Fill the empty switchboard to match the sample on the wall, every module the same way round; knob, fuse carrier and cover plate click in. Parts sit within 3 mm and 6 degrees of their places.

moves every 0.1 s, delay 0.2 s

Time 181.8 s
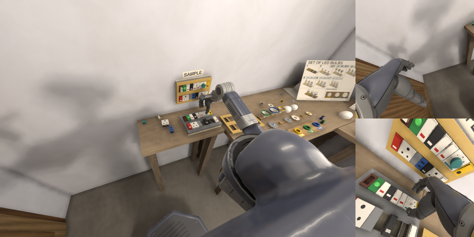C545 R542626400500600500468500595052t515513624i524579625m506580625r490541562l478540555e585601311 L384567257500600500557500418096t515512623i521394624m504394625r487393622l472396602e386559172 E465545

R450501486r500500502l500500502e482503514
R450501485r500500502l500500501e480502515
R450501485500501501500e478501517
R450501485e476500517
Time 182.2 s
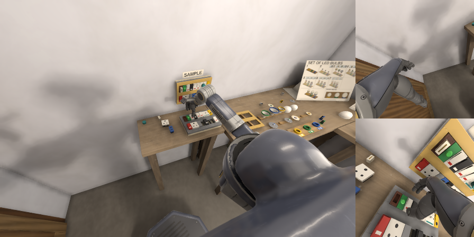C545 R519627394501600500469500595052t515513624i524579625m506580625r490540564l479539559e578603316 L384567257500600500557500418096t515512623i521394624m504394625r487393622l472396602e386559172 E465545

R450501485500501500500e473499518
R453500486e472498517
R458501488e473497515
R467504491
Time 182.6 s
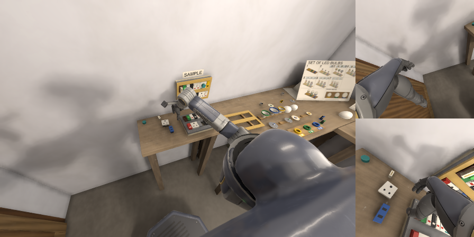C545 R496627387500600500470500595052t515513624i524579625m506580625r490540566l479539560e568603323 L384567257500600500557500418096t515512623i521394624m504394625r487393622l472396602e386559172 E465545

R477508493
R487511495
R496511498
R500507499
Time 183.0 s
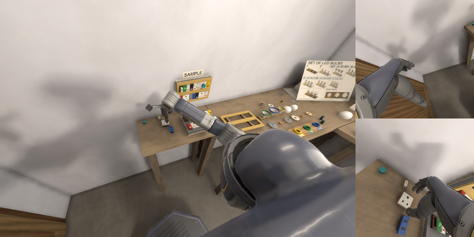C545 R481630383500600500470500595052t515513624i524579625m506580625r490540566l479539560e558602328 L384567257500600500557500418096t515512623i521394624m504394625r487393622l472396602e387559172 E465545

hold
hold
R503503500500504500500
R504507501500507500500
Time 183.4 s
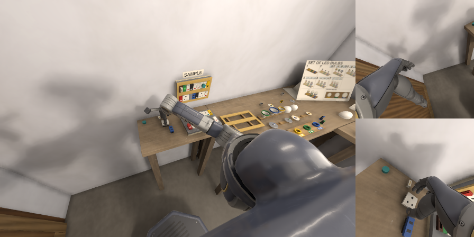C545 R480633383500600500470500595052t515513624i524579625m506580625r490540566l479539560e557604327 L384567257500600500557500418096t515512623i521394624m504394625r487393622l472396602e387559171 E465545

R503511500
R501512500
R501509500
R501505499
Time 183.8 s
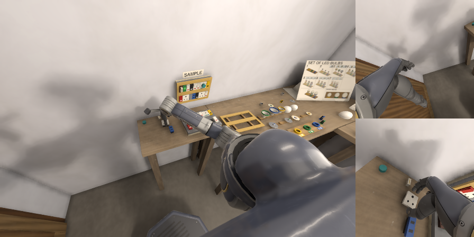C545 R481636383500600500476500597052t515513624i524579625m506580625r490540566l479539560e557606326 L384567257500600500557500418096t515512623i521394624m504394625r487393622l472396602e387559172 E465545

hold
hold
hold
Rt500505500i500495500m500495500
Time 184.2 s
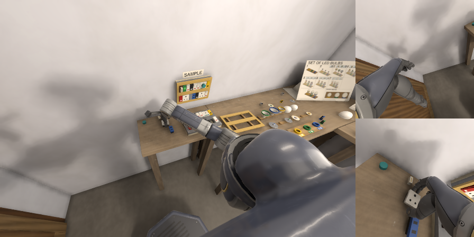C545 R481639383500600500476500597052t515513624i524579625m506580625r490540566l479539560e557607325 L384567257500600500557500418096t515512623i521394624m504394625r487393622l472396602e387559172 E465545

hold
Rt500505500i500495500
Rt500504500i500495500m500495500
Rt500499500i500501500
Ri500501500m500495500
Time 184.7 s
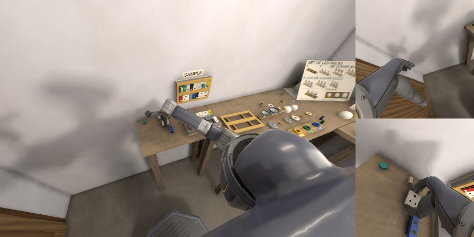C545 R481639383500600500476500597043t515518624i524575625m506576625r490540566l479539560e557607325 L384567257500600500557500418096t515512623i521394624m504394625r487393622l472396602e387559172 E465545

Rt500506499i500498499m500499499
Rt501515498i499493499m500497499r500500497l501501498
Rt501521496i499491499m500495498
Rt501517497m500493498l501500497
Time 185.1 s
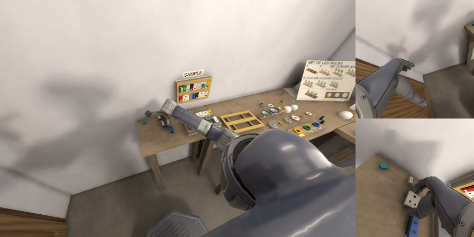C545 R481639383500600500476500597042t515517624i524574625m506574625r490540566l479539560e557607325 L384567257500600500557500418096t515512623i521394624m504394625r487393622l472396602e387559172 E465545

Rt501517497i499490499m500491498r500500497l500500497
Ri499490498
Rr500500497l500500498
R501500500500501500500r500500497l500501498
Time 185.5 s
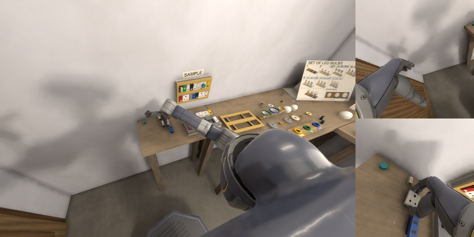C545 R481639383500600500476500597039t515520624i523573626m506574625r490540562l479539556e557607325 L384567257500600500557500418096t515512623i521394624m504394625r487393622l472396602e387559172 E465545

hold
Rr500501497l500501498
hold
Rl500501498
Rr499501499
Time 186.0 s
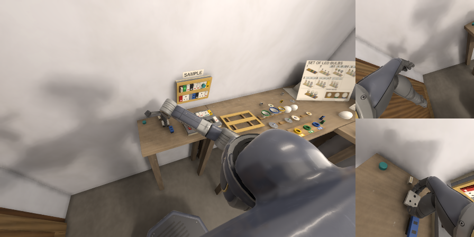C545 R481639383500600500477500597039t515519624i523573625m506573625r490540559l479540554e556607325 L384567257500600500557500418096t515512623i521394624m504394625r487393622l472396602e387559172 E465545

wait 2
R501491499r500501499e502494505
R501481499
R502474500
R505473500
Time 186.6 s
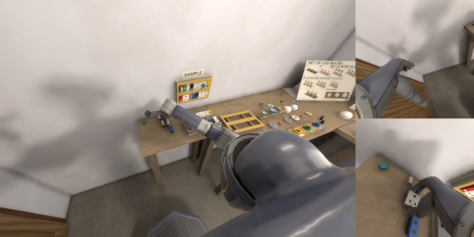C545 R481637383500600500477500597039t515519624i523573625m506573625r490542556l478541551e557606326 L384567257500600500557500418096t515512623i521394624m504394625r487393622l472396602e387559172 E465545

R517476499501499500500
R531482499501499499500
R543489500502499498500e529499487
R549495500502498498500e534501481
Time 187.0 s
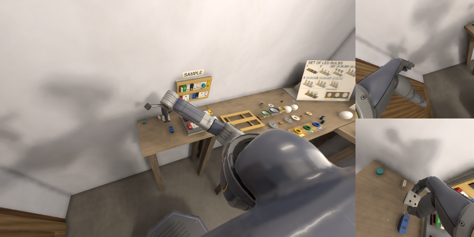C545 R484626383500600501476499597039t515519624i523573625m506573625r490542556l478541551e559602328 L384567257500600500557500418096t515512623i521394624m504394625r487393622l472396602e387559172 E465545

R551497499502498498500e533505477
R551498499502498498500e530505475
R551498499502498498500
R551498499502498497500
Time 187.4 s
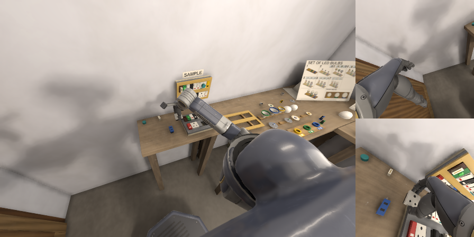C545 R505623383503600504474497597039t515519624i523573625m506573625r490542556l478541551e573603320 L384567257500600500557500418096t515512623i521394624m504394625r487393622l472396602e386559171 E465545

R551497499502499497500
R551497499502499498500e522500472
R550498500502498498500
R547499499502498498500
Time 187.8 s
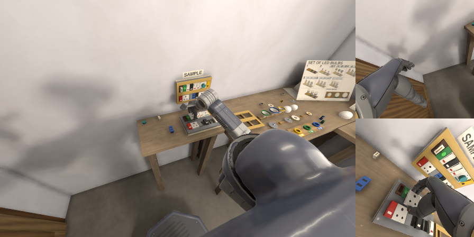C545 R524623384507600507471495596039t515519624i523573625m506573625r490542556l478541551e584606307 L384567257500600500557500418096t515512623i521394624m504394625r487393622l472396602e386559172 E465545

R541501499502499498500
R533503499
R520509499501500499500
R509515499e500505489
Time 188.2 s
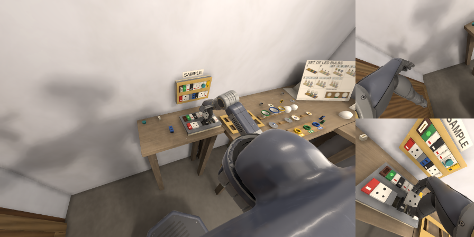C545 R548622384509599511469493595039t515519624i523573625m506573625r490542556l478541551e591606295 L384567258500600500557500418096t515512623i521394624m504394625r487393622l472396602e386559172 E465545

R503514500
R501510499
R500505499
hold
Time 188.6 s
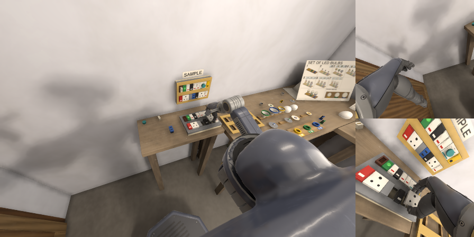C545 R554628384510599512469492595039t515519624i523573625m506573625r490542556l478541551e591608290 L384567258500600500557500418096t515512623i521394624m504394625r487393622l472396602e386559172 E465545

hold
R500499499500499500500
hold
R501500500
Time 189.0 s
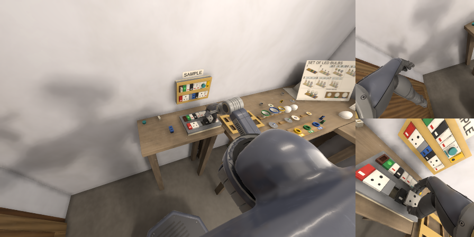C545 R554629384510599512469492595039t515519624i523573625m506573625r490542556l478541551e591609289 L384567258500600500557500418096t515512623i521394624m504394625r487393622l472396602e386559172 E465545

R501502501
R500503501
R500503500
R500502499
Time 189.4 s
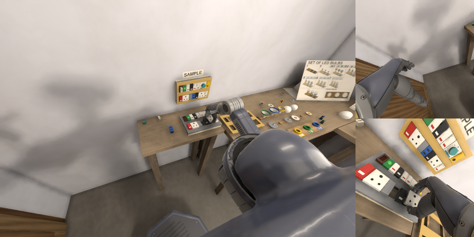C545 R554630384510599512468492594039t515519624i523573625m506573625r490542556l478541551e591609289 L384567258500600500557500418096t515512623i521394624m504394625r487393622l472396602e386559172 E465545

R498500497
R498499497
R500500497499500501500
R501501498498500503500
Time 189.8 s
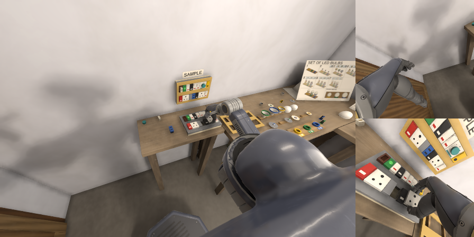C545 R553631384510599512468492594039t514519624i523573625m506573625r490542556l478541551e590610289 L384567258500600500557500418096t515512623i521394624m504394625r487393622l472396602e386559172 E465545

R502501500495500505500t503518497r500501500
R503502502493500505500
R503504503493500505500
R502503502495500505500
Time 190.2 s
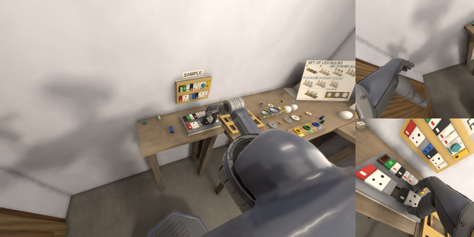C545 R553631384506600508468495595039t514519624i523573625m506573625r490543556l478541551e590609290 L384567258500600500557500418096t515512623i521394624m504394625r487393622l472396602e386559172 E465545

hold
R501499499
hold
hold
